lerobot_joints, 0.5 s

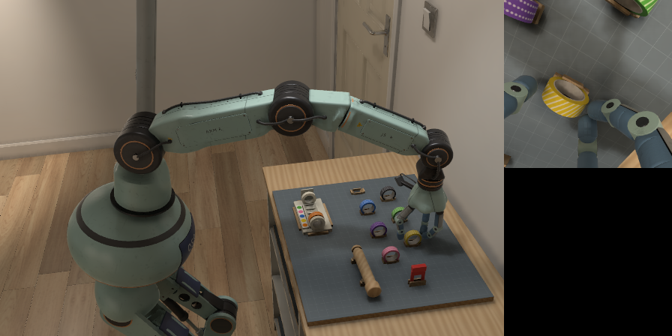R joints -1 61 44 0 66 -14, 660 15 55, -1 1 -100, 97 25 0, 34, tips 0 -58 146, 7 4 147, -7 4 147. Torso joints 239. Base. Camera 416 -1188 1041, -13 83 -55, 99 12 -6
{"j1.pos": -1.1, "j2.pos": 60.5, "j3.pos": 44.4, "j4.pos": 0.3, "j5.pos": 65.9, "j6.pos": -13.6, "grip.pos": 24, "thumb_x.pos": 0.0, "thumb_y.pos": -58.0, "thumb_z.pos": 146.3, "index_x.pos": 7.4, "index_y.pos": 4.0, "index_z.pos": 147.3, "middle_x.pos": -7.4, "middle_y.pos": 3.8, "middle_z.pos": 146.7, "t1.pos": 238.7, "forward.pos": 0.0, "left.pos": 0.0, "turn_left.pos": 0.0}

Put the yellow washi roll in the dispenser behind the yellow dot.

{"j1.pos": -1.1, "j2.pos": 61.4, "j3.pos": 44.8, "j4.pos": 0.3, "j5.pos": 64.6, "j6.pos": -13.6, "grip.pos": 23, "thumb_x.pos": 0.0, "thumb_y.pos": -57.9, "thumb_z.pos": 146.3, "index_x.pos": 6.7, "index_y.pos": 3.8, "index_z.pos": 147.1, "middle_x.pos": -6.6, "middle_y.pos": 3.9, "middle_z.pos": 146.3, "t1.pos": 238.7, "forward.pos": -0.1, "left.pos": 0.1, "turn_left.pos": 0.0}
